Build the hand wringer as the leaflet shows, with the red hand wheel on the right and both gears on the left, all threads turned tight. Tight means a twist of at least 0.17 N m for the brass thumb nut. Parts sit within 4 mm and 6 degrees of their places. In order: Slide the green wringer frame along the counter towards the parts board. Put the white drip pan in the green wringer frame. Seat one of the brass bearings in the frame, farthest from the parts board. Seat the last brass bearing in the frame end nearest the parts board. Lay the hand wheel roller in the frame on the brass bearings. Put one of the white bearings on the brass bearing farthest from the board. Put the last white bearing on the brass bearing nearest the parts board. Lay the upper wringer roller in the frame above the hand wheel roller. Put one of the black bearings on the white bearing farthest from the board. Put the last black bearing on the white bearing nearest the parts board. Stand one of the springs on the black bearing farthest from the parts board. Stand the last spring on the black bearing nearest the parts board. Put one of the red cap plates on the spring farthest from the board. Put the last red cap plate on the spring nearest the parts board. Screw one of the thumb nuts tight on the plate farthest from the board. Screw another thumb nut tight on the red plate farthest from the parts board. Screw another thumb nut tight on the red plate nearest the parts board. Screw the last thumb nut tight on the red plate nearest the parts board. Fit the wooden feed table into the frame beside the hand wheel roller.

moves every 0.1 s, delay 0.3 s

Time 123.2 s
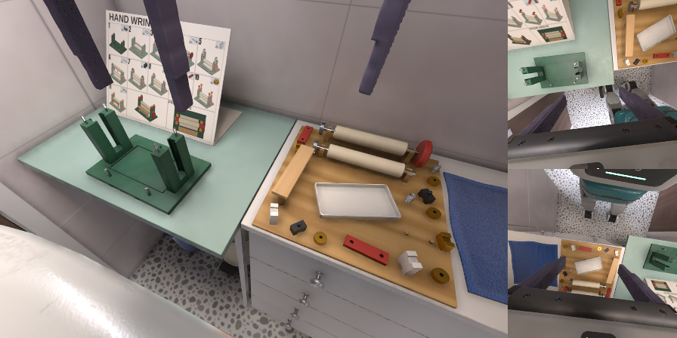C548 R542527294500600500409500541128e586474234 L462540320500600500591500459128e396486287 E524548

hold
B495500500
B483500500
B468500500
B455500500
B447500500
B446500500
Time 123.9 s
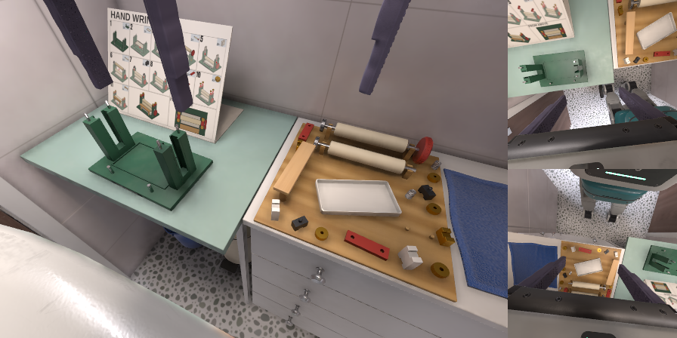C548 R542527294500600500409500541128e587473235 L462540320500600500591500459128e396486288 E524548

B452500500
B463500500
B478500500
B493500501
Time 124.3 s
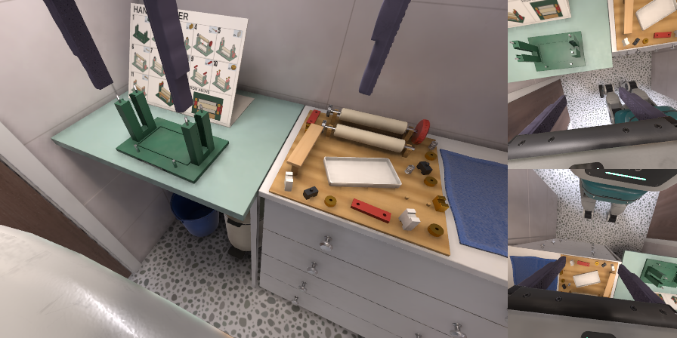C548 R542527294500600500409500541128e588474237 L462540320500600500591500459128e397486290 E524548

B502500508
B505500518
B505500529
B506500539
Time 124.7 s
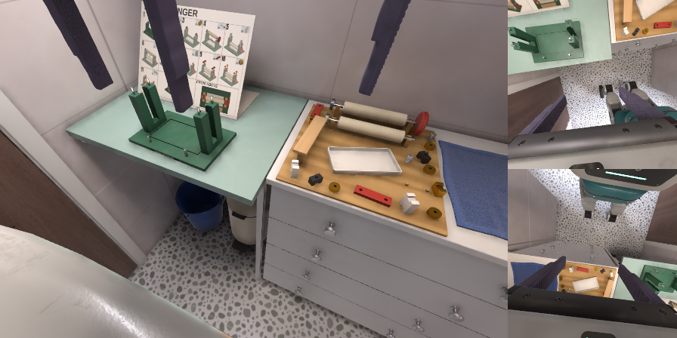C548 R542527294500600501409500541128e586474234 L462540320500600501591500459128e396486287 E524548

R499500500 L499500500 B507500548
B508501557
R499500501 L499500500 B508501564
B509501570
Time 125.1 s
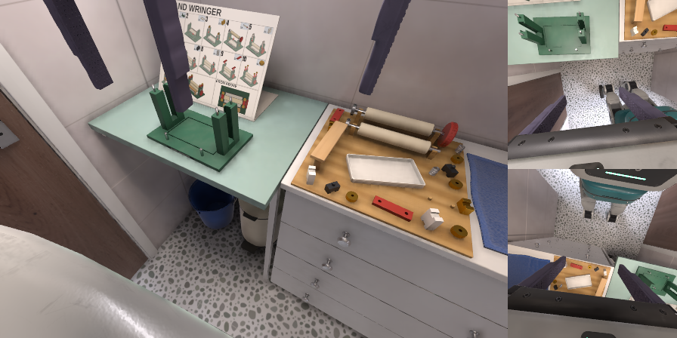C548 R542527294500600500409500541128e586474233 L462540320500600500591500459128e397486289 E524548

L499500499 B510501574
B511501577
B511500579
B511500579
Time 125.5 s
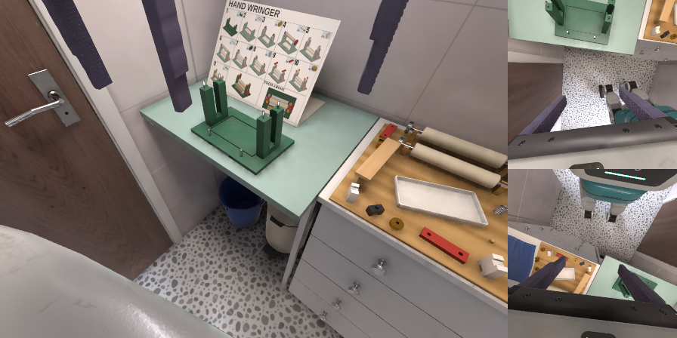C548 R542527294500600500409500541128e586474232 L462540320500600500591500459128e398486289 E524548

B511501578
B511501575
B510501570
B509501564
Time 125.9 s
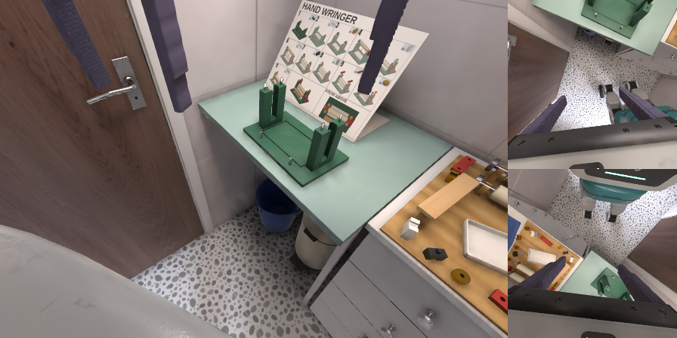C548 R542527294500600500409500541128e586473231 L462540320500600500591500459128e397487289 E524548

B508500558
B507500550
B506500541
L501500500 B505500531
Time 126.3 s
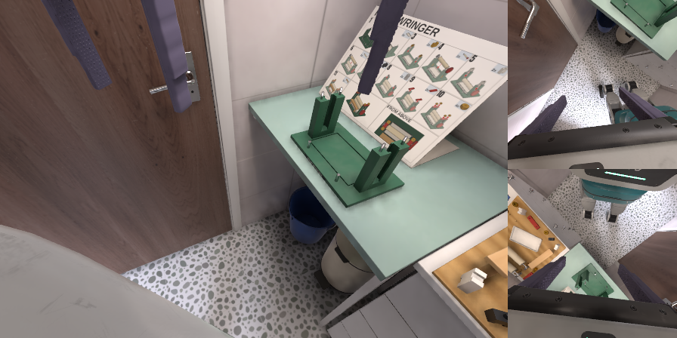C548 R542527294500600500409500541128e586473232 L462540320500600500591500459128e397487289 E524548

B503500521
R501500499 B501500510
R501500499 L501500500
hold
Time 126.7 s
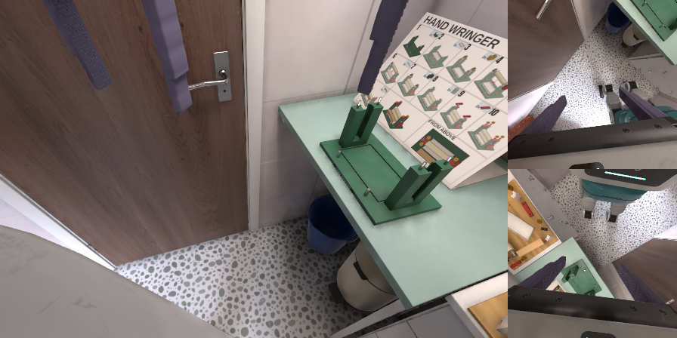C548 R542527294500600500409500541128e586473234 L462540320500600500591500459128e396486287 E524548

hold
hold
hold
hold
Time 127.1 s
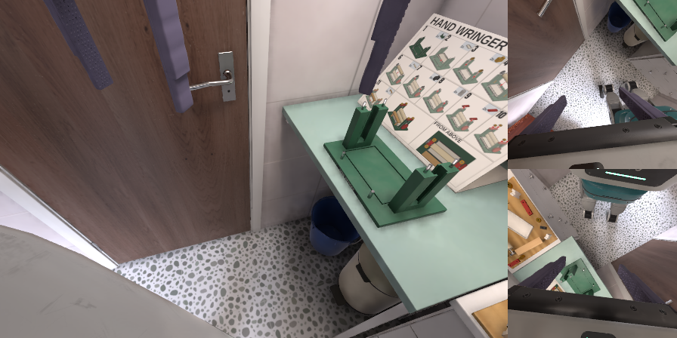C548 R542527294500600500409500541128e586474235 L462540320500600500591500459128e396486287 E524548

hold
E490499
E468498
E437495
E404493
E377490
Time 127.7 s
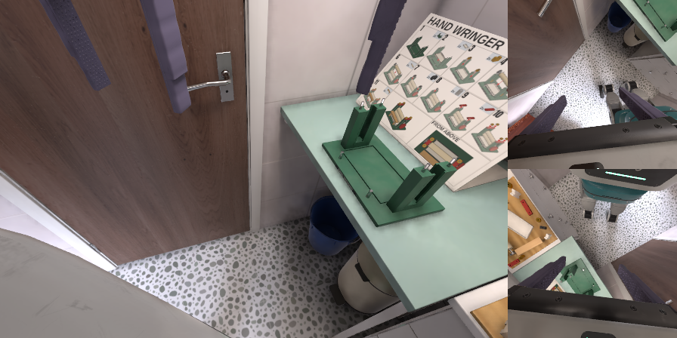C548 R541527295500600500408500539128e586474236 L460540319500600500592500461128e395486285 E523547

E358489
E350488
E354489
E368490
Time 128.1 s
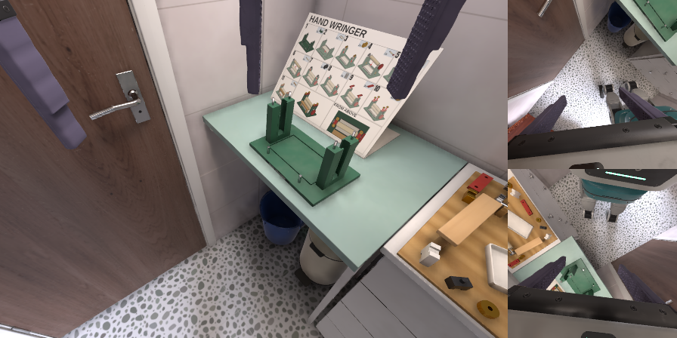C546 R512528305500600500400500498128e577474270 L428541295500600500600500502128e382487237 E499546

E392492
E424494
hold
hold
